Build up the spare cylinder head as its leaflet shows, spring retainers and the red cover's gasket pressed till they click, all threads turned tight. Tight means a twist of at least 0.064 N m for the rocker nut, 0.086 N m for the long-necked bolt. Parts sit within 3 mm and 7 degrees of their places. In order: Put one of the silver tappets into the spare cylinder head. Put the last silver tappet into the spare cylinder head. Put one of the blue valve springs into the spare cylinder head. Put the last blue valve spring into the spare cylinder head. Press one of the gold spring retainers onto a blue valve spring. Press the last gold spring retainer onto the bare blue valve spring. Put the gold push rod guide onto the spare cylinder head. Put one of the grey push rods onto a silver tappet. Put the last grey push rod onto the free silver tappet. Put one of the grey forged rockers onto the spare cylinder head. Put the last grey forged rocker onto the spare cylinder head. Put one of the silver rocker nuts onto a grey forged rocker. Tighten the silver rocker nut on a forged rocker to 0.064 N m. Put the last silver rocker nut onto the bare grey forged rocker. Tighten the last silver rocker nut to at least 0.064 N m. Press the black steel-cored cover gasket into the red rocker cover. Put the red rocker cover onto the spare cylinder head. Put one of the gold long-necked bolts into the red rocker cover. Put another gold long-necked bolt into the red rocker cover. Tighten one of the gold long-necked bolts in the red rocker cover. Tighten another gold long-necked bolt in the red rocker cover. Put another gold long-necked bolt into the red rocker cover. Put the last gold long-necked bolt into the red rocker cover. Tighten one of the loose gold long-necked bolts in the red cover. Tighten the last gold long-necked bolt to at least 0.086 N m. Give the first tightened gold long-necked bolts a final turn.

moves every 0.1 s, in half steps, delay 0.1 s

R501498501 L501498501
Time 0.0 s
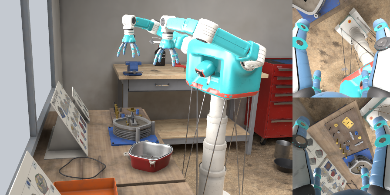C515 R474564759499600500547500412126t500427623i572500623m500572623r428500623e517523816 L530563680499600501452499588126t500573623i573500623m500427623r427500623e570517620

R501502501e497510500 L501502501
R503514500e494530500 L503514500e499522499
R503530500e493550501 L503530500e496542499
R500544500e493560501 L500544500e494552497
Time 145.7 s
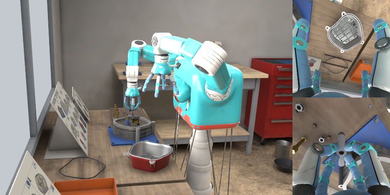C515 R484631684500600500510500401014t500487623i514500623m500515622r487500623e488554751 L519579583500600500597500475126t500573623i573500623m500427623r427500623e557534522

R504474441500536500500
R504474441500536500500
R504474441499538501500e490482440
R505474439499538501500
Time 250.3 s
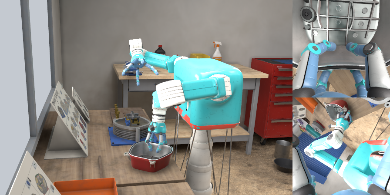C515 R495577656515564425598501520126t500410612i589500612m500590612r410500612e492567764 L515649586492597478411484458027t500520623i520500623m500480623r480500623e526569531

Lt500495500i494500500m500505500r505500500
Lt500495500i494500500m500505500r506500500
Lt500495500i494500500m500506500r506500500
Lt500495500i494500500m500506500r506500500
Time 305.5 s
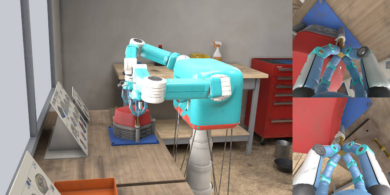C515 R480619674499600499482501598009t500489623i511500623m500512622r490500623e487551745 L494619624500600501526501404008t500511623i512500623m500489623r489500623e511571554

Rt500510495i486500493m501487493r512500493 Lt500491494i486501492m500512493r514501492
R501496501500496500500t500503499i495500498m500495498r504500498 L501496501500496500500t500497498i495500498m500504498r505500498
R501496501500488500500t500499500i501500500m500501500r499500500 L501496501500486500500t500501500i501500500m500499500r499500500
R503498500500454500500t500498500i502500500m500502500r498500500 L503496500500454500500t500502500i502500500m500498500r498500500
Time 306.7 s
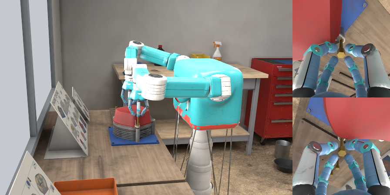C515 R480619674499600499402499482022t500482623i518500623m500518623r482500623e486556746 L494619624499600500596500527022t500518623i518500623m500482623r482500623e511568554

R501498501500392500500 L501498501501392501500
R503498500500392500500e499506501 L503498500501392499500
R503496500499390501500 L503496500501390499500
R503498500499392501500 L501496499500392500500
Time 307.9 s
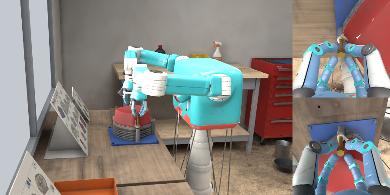C515 R481619674499600499588500453022t500482623i518500623m500518623r482500623e485562747 L494619624500600501408499539022t500518623i518500623m500482623r482500623e512563554

R501498501499392501500 L501496501501392501500
R501498499500390500500 L501496501501392499500
R500496500501392501500e499502496 L500498500501392499500
R501496501500392500500 L501498499500392500500
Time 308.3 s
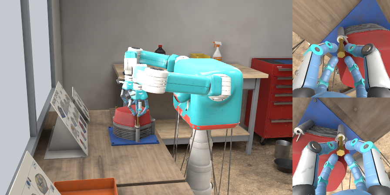C515 R480619674499600499595501532022t500482623i518500623m500518623r482500623e484563747 L494619624499600501409500460022t500518623i518500623m500482623r482500623e512561554

R503498500500392500500 L503496500500390500500
R503498500499392501500 L503496500500390500500
R501498501499398501500 L501498499500400500500
R501496501500436500500e501496501 L503498500500438500500
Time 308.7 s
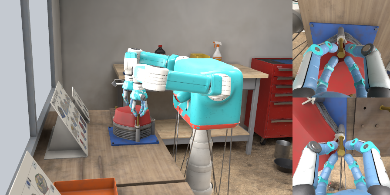C515 R480619674499600498543502590022t500482623i518500623m500518623r482500623e484566747 L494619624499600501466500406022t500518623i518500623m500482623r482500623e512559554

L501498501500478500500e501490501
hold
hold
hold
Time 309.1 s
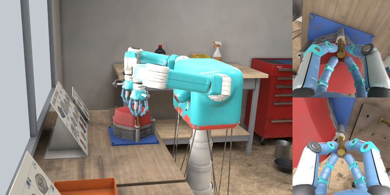C515 R480619674499600499534502594022t500482623i518500623m500518623r482500623e484564747 L494619624499600501475500403022t500518623i518500623m500482623r482500623e513558554

hold
R503498500500502500500t500505500i496500500m500495500r504500500 L503496500500502500500t500495500i494500500m500505500r505500500
R503498500500506500500 L503496500500506500500
R503498500500506500500t500505500i496500500m500495500r504500500 L501498501500508500500t500495500i494500500m500505500r506500500
R500498500501506501500t500505500i495500500m500495500r505500500 L501498501500506500500t500495500i494500500m500505500r506500500
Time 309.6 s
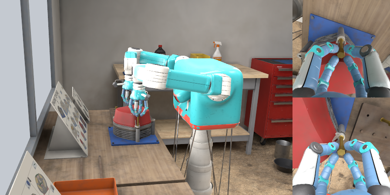C515 R481619674499600499537502593014t500486623i515500623m500514623r485500623e484564747 L494619624499600501472500404015t500514623i514500624m500486623r486500623e513558554

R500498500501508501500t500501500i495500500m500495500 L503498500500506500500t500497500i494500500m500501500r506500500
R501496501500512500500i495500500m500495500r505500500 L503498500500512500500t500499499i497500499m500502499r503500499
R501498501500540500500t500504498i496500498m500495498r504500498 L501498501500542500500t500494497i491500495m500509495r508500495
R503498500500572500500t500510495i489500493m500489493r511500493 L501498501500574500500t500490494i485500490m500516491r515500490
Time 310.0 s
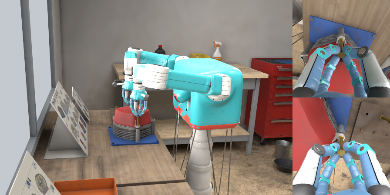C515 R480619674499600499546501589010t500487624i513500624m500511624r488500624e484564747 L494619624499600501463500407013t500513624i511500625m500487624r488500624e513558554

R503498500499594501500t500513493i485500490m500485490r516500490 L503498500500592500500t500487493i480500488m500519489r519500488
R501498501499604501500t500510495i488500493m500489493r512500493 L501496501500602500500
R501496501500608500500 L504496501499608501500t500488493i482500489
R501496501500608500500t500511494i488500493m500488493r513500492 L504496501500608503500
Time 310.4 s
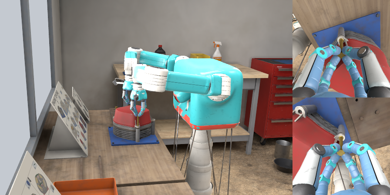C515 R480619674498600499593502537008t500488623i512500622m500510623r488500623e484564747 L494619624500600501411500454010t500511623i510500623m500489623r489500623e512561554

R501496501500610500500t500512493i486499492m500486491r515499491e501488501 L504496501500610500500m500517490
R503496503500610500500t500513493i484499491m500484490r517499490 L504496501500610500500
R503496503500608500500i484499491r517499490 L504496501500608500500
R503496503500608500500i484499491r517499490 L504496501500608500500
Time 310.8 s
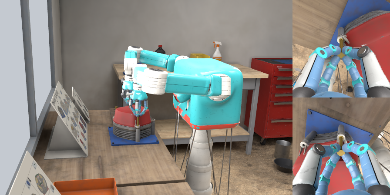C515 R480619674498600499590501457007t500489623i511500622m500510622r489500622e485562747 L494619624499600501406499534010t500511623i510500623m500489623r489500623e512563553

R503496503499610499500i485499491r517499490e503488503 L506496500499610501500
R504496504499608499500 L506496500499608501500
R504496504500608500500 L504496499500608500500
R504496504501608499500 L504496499500608500500
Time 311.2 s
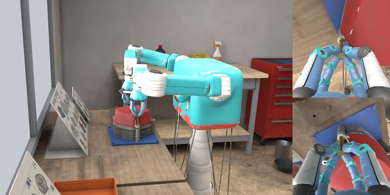C515 R480619674499600498530499405007t500489623i512500622m500510623r489500622e485560747 L494619624499600501461499592010t500511623i510500623m500489623r489500623e512565553

R506496503501608499500e501488499 L504496499499608501500
R506496503500610500500 L504496499499610501500
R506496503500610500500 L504496499500610500500
R506496503500608500500 L503496497500608500500
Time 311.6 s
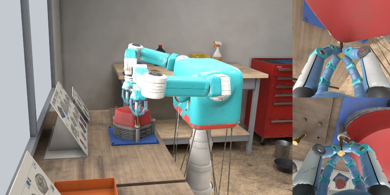C515 R480619674498600499450498413007t500489623i512500622m500510623r489500622e485558746 L494619624499600501541499591010t500511623i510500623m500489623r489500623e512567553

R506496503500608500500e503486500 L503496497499608501500
R506496503499608499500i484499491m499483490r517499490 L503496497499608501500
R506496500499608499500 L501496499499608501500
R506496500500608500500 L501496499499608501500
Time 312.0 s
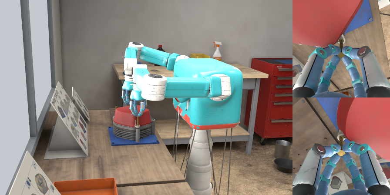C515 R480619674498600498403498477007t500489623i512500622m500510623r489500622e486556746 L494619624499600501595500532010t500511623i511500624m500489623r490500623e511569553

R506496500500608500500e503486497 L501496499499608501500
R506496500499608499500 L501496499499608501500
R504496501499608499500 L501496499500608500500
R504496501500608500500 L501496499500608500500
